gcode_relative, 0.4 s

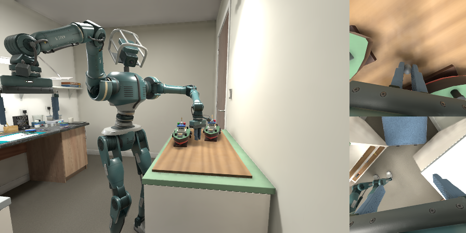R 356 -579 264, 0 0 -100, 0 -100 0, 110. L 477 217 48, 0 0 -100, -26 -97 0, 17. Base. Camera 995 -687 330, -61 78 -13, 79 62 0

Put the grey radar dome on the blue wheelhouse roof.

T2 G91 G1 X-9.7 Y-10.8 Z77.7 A0.2 B-0.1 C-11.9 S0.4
